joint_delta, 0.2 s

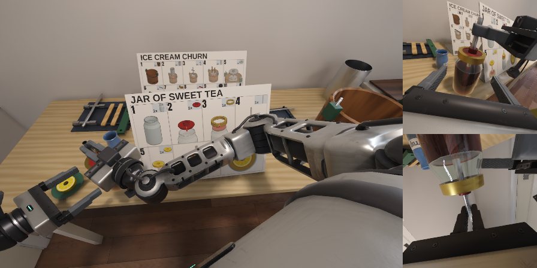R joints 49 19 -93 105 -46 -58 96, 465 93 193, 85 52 1, -52 86 -1, 11. L joints 3 46 -24 99 -55 40 -89, 433 149 110, 44 -88 -20, -90 -44 0, 102. Torso joints 447. Base. Head -29 49. Camera 108 -38 537, 57 -32 -76, -48 -88 0

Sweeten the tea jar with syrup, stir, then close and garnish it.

R491498497486484506513490 L500500500501500500500500 B500500500
